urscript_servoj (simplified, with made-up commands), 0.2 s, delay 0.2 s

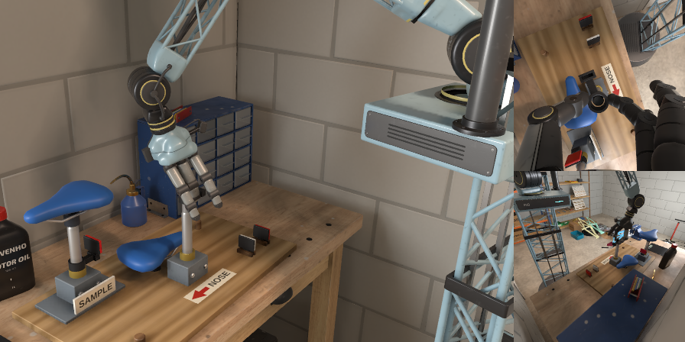R joints -35 55 19 95 149 -52 80, 507 445 254, -7 -29 -95, -99 16 3, 29, tips 0 -29 175, 30 95 176, 0 23 177, -30 94 176. Torso joints 863. Camera -490 1113 801, 69 -62 -38, -66 -75 3
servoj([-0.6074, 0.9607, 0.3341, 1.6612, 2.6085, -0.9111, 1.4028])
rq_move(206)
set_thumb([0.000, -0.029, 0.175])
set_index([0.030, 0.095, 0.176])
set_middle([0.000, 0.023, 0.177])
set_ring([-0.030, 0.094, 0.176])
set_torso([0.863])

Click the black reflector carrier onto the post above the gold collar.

servoj([-0.4729, 0.9670, 0.4360, 1.7778, 2.4726, -0.6850, 1.4770])
rq_move(231)
set_thumb([0.000, -0.016, 0.171])
set_index([0.030, 0.095, 0.177])
set_middle([0.000, 0.002, 0.170])
